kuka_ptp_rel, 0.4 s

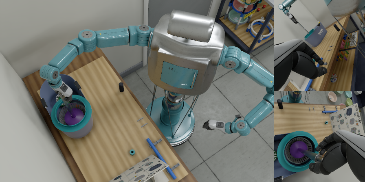R joints 110 63 -96 55 101 -99 -93, 457 -560 453, 4 -47 -88, 9 88 -47, 38, tips 15 21 124, 21 73 125, 4 73 125. L joints 12 72 -40 110 125 -50 -87, 300 241 208, 1 -34 -94, -7 94 -34, 2, tips 15 -34 124, 16 -59 125, 6 -44 74. Torso joints 465. Base. Camera 956 50 1775, -43 -16 -89, -31 95 -2

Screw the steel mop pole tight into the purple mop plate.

R: PTP_REL {A1 1.42, A2 0.14, A3 -2.76, A4 0.00, A5 -0.01, A6 -7.18, A7 -48.98}
R: GRIP(30.6)
R: SET_thumb({thumb_x -0.2, thumb_y 5.2, thumb_z 0.0})
R: SET_index({index_x 0.0, index_y -5.1, index_z 0.0})
R: SET_middle({middle_x 0.0, middle_y -6.9, middle_z 0.0})
L: PTP_REL {A1 0.00, A2 -0.08, A3 -0.03, A4 -0.07, A5 -0.05, A6 -0.01, A7 -0.02}
L: GRIP(2.3)
